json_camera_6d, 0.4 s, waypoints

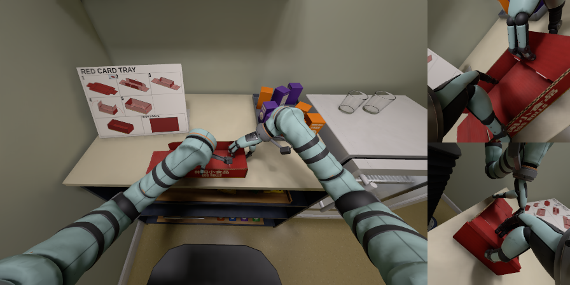R 101 49 543, -10 65 76, -99 -7 -7, 39, tips 13 13 105, 18 65 105, 4 65 105. L -23 66 539, 0 70 71, -1 71 -70, 81, tips -6 18 97, 18 -90 104, 0 -131 83. Base. Head 1 42. Camera 505, 0 -65 -76
{"right": {"position": [0.101, 0.049, 0.543], "rotation": [-0.008, 0.759, -0.651, -0.995, -0.074, -0.074], "gripper": 0.039, "thumb": [0.013, 0.013, 0.105], "index": [0.018, 0.065, 0.105], "middle": [0.004, 0.065, 0.105]}, "left": {"position": [-0.023, 0.066, 0.539], "rotation": [1.000, 0.006, -0.008, -0.010, 0.710, -0.704], "gripper": 0.081, "thumb": [-0.006, 0.018, 0.097], "index": [0.018, -0.090, 0.104], "middle": [0.000, -0.131, 0.083]}, "base": [0.000, 0.000, 0.000], "head": [0.016, 0.727]}

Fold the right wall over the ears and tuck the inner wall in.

{"right": {"position": [0.102, 0.051, 0.546], "rotation": [-0.008, 0.758, -0.652, -0.999, -0.028, -0.020], "gripper": 0.039, "thumb": [0.013, 0.014, 0.104], "index": [0.018, 0.065, 0.105], "middle": [0.004, 0.066, 0.106]}, "left": {"position": [-0.023, 0.068, 0.541], "rotation": [1.000, -0.009, -0.001, 0.006, 0.706, -0.708], "gripper": 0.081, "thumb": [-0.006, 0.016, 0.098], "index": [0.018, -0.092, 0.103], "middle": [0.002, -0.125, 0.089]}, "base": [0.000, 0.000, 0.000], "head": [0.016, 0.727]}
